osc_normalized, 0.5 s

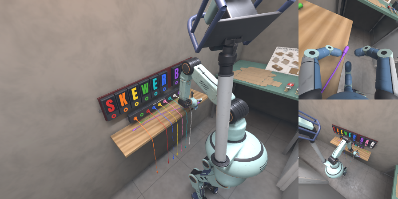R 372 -283 825, 0 -87 -48, -99 8 -15, 35, tips 0 -26 132, 22 13 133, -22 12 132. Base. Camera -243 711 1661, 68 -47 -56, -62 -78 -10

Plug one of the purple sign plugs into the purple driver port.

[-0.004, -0.140, -0.128, -0.008, 0.004, 0.055, 0.50, 0.000, 0.000, 0.000, 0.000, 0.000, 0.000, 0.000, 0.000, 0.000, 0.000, 0.000, 0.000]
